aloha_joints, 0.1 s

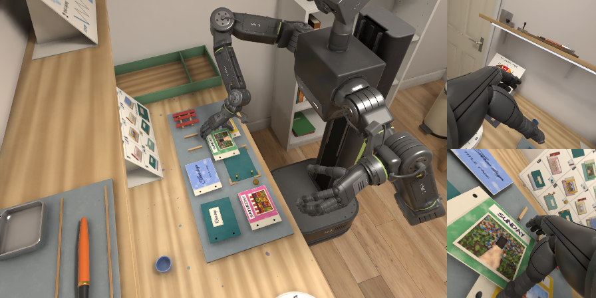R joints 107 27 -132 124 42 -67 111, 465 -97 30, 3 -11 -99, 100 4 2, 81, tips 12 -24 95, 18 102 96, 3 103 97, -11 103 94, -24 99 77. L joints -10 65 69 123 78 -78 80, 397 455 410, 72 -56 -41, -64 -76 -8, 81, tips 13 10 103, 18 -89 104, 3 -90 105, -11 -90 102, -24 -88 86. Torso joints 636. Base. Camera 626 745 946, -13 -63 -76, -95 29 -7
[-0.182, 1.129, 1.205, 2.145, 1.370, -1.367, 1.404, 1.00, 0.013, 0.010, 0.103, 0.018, -0.089, 0.104, 0.003, -0.090, 0.105, -0.011, -0.090, 0.102, -0.024, -0.088, 0.086, 1.870, 0.463, -2.303, 2.161, 0.732, -1.178, 1.934, 1.00, 0.012, -0.024, 0.095, 0.018, 0.102, 0.096, 0.003, 0.103, 0.097, -0.011, 0.103, 0.094, -0.024, 0.099, 0.077, 0.636, 0.000, 0.000, 0.000]

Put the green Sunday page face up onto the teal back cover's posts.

[-0.182, 1.129, 1.205, 2.145, 1.370, -1.367, 1.403, 1.00, 0.013, 0.010, 0.103, 0.018, -0.089, 0.104, 0.003, -0.089, 0.105, -0.011, -0.090, 0.102, -0.024, -0.088, 0.086, 1.879, 0.461, -2.281, 2.163, 0.758, -1.174, 1.931, 1.00, 0.012, -0.024, 0.095, 0.018, 0.102, 0.096, 0.003, 0.103, 0.097, -0.011, 0.103, 0.095, -0.024, 0.100, 0.076, 0.636, 0.000, 0.000, 0.000]
